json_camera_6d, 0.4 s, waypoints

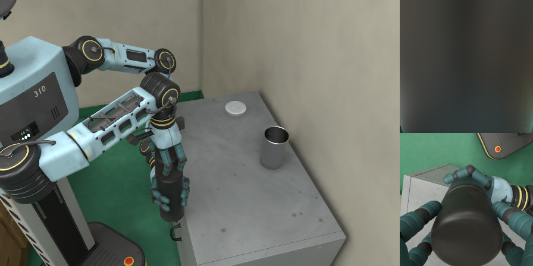R -85 70 875, 0 72 69, -51 -60 62, 52, tips 20 -34 130, 19 35 131, -19 38 131, -19 -38 131. L -70 193 943, 37 65 -67, -93 24 -28, 32, tips 19 24 128, 19 -24 129, -19 -25 129, -19 25 129. Camera 913, 0 -72 -69
{"right": {"position": [-0.085, 0.070, 0.875], "rotation": [-0.862, 0.350, -0.365, -0.506, -0.595, 0.624], "gripper": 0.052, "thumb": [0.020, -0.034, 0.130], "index": [0.019, 0.035, 0.131], "middle": [-0.019, 0.038, 0.131], "ring": [-0.019, -0.038, 0.131]}, "left": {"position": [-0.070, 0.193, 0.943], "rotation": [0.016, -0.721, -0.692, -0.929, 0.244, -0.276], "gripper": 0.032, "thumb": [0.019, 0.024, 0.128], "index": [0.019, -0.024, 0.129], "middle": [-0.019, -0.025, 0.129], "ring": [-0.019, 0.025, 0.129]}}

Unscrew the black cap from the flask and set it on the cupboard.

{"right": {"position": [-0.085, 0.069, 0.874], "rotation": [-0.047, 0.689, -0.723, -0.999, -0.032, 0.035], "gripper": 0.037, "thumb": [0.019, -0.006, 0.123], "index": [0.021, -0.007, 0.114], "middle": [-0.016, -0.006, 0.115], "ring": [-0.016, 0.006, 0.115]}, "left": {"position": [-0.076, 0.193, 0.942], "rotation": [0.005, -0.719, -0.695, -0.975, 0.153, -0.164], "gripper": 0.017, "thumb": [0.019, 0.003, 0.121], "index": [0.019, 0.010, 0.113], "middle": [-0.019, 0.009, 0.113], "ring": [-0.019, -0.010, 0.113]}}
